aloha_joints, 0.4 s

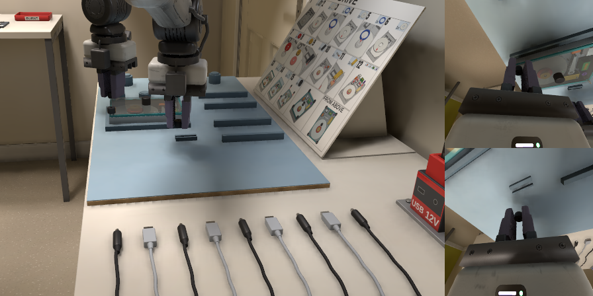R joints 0 27 -87 96 2 -69 -4, 61 -85 63, 0 0 -100, 100 0 0, 14. L joints -57 -10 -13 91 -28 -37 95, -95 86 58, 0 0 -100, 96 -29 0, 15. Torso joints 672. Base. Camera 144 -859 347, 0 92 -40, 100 2 3
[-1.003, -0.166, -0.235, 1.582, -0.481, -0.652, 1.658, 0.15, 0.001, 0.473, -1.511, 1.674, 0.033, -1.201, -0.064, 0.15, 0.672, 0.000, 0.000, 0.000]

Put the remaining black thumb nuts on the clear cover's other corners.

[-1.000, -0.167, -0.234, 1.577, -0.484, -0.648, 1.660, 0.00, 0.194, 0.397, -1.777, 1.663, 0.117, -1.239, -0.615, 0.00, 0.671, 0.000, 0.000, 0.000]
